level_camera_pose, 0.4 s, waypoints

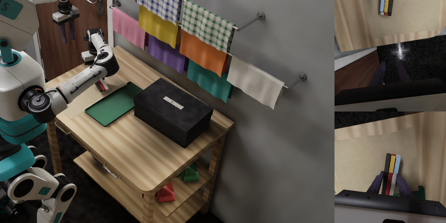R -256 1427 1682, 0 100 -1, 88 0 48, 47. L -423 1342 1887, 0 100 0, -70 0 -72, 38. Base. Camera 1480, 5 70 72, 100 -7 0
R436857671500600499588500548047 L394836722500600500430500428038 B500500500

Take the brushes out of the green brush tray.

R431859676500600500575500566040 B499500500
